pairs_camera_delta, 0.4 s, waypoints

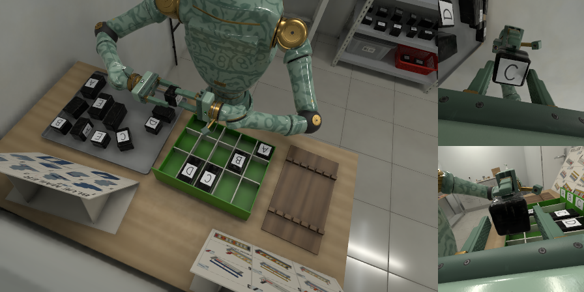R -172 -178 874, 93 34 -16, -38 80 -46, 72. L -136 -167 865, -93 -34 16, 3 -50 -87, 56. Base. Camera 880, 4 -49 -87

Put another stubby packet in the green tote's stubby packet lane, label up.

R: position x=-13 y=-4 z=+2 rotation rx=+0.0 ry=-0.1 rz=+0.0 | L: position x=+12 y=+5 z=-2 rotation rx=-0.2 ry=+0.4 rz=-0.2 grip=-3
